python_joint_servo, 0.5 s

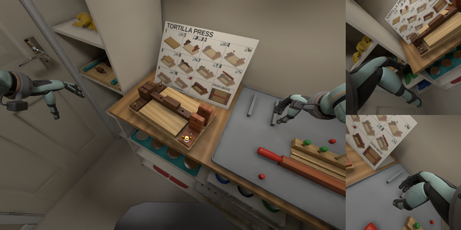R joints 46 108 -43 136 82 -68 103, 418 -345 147, 3 13 -99, 94 -35 -2, 29, tips 13 19 105, 20 60 105, 5 61 105. L joints 53 110 -47 126 105 -49 34, 432 337 179, 1 0 -100, -93 36 -1, 81, tips 13 10 103, 20 -88 105, 5 -90 105. Torso joints 238. Base. Camera 140 1 506, 61 1 -79, 1 -100 0
right.servo_j([0.804, 1.876, -0.745, 2.372, 1.429, -1.185, 1.796])
right.gripper.move(0.029)
right.move_thumb(0.013, 0.019, 0.105)
right.move_index(0.020, 0.060, 0.105)
right.move_middle(0.005, 0.061, 0.105)
left.servo_j([0.926, 1.918, -0.814, 2.206, 1.831, -0.855, 0.589])
left.gripper.move(0.081)
left.move_thumb(0.013, 0.010, 0.103)
left.move_index(0.020, -0.088, 0.105)
left.move_middle(0.005, -0.090, 0.105)
torso.move(0.238)
base.move(0.000, 0.000, 0.000)

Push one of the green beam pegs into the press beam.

right.servo_j([0.647, 2.022, -0.863, 2.267, 1.357, -1.243, 2.069])
right.gripper.move(0.030)
right.move_thumb(0.013, 0.018, 0.105)
right.move_index(0.020, 0.060, 0.106)
left.servo_j([0.927, 1.917, -0.814, 2.206, 1.830, -0.857, 0.591])
left.move_thumb(0.013, 0.010, 0.104)
left.move_index(0.019, -0.089, 0.104)
left.move_middle(0.005, -0.089, 0.105)
